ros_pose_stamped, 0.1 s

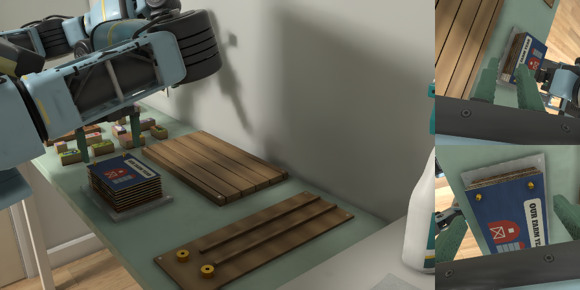R 378 58 877, 0 0 -100, 100 1 0, 110. L 550 80 992, -31 -55 -77, -87 -16 47, 24. Base. Camera 40 -853 1278, 52 76 -39, 81 -58 -5
right_pose: {position: {x: 0.3784, y: 0.0580, z: 0.8772}, orientation: {x: -0.703, y: -0.711, z: -0.002, w: 0.000}}
right_gripper: {position: 0.1100}
left_pose: {position: {x: 0.5497, y: 0.0800, z: 0.9925}, orientation: {x: 0.761, y: -0.554, z: 0.039, w: 0.336}}
left_gripper: {position: 0.0237}
base: {forward: 0.0000, left: 0.0000, turn_left: 0.000}

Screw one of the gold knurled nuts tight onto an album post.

right_pose: {position: {x: 0.3784, y: 0.0558, z: 0.8771}, orientation: {x: -0.692, y: -0.722, z: -0.002, w: 0.000}}
base: {forward: -0.0001, left: 0.0000, turn_left: 0.000}
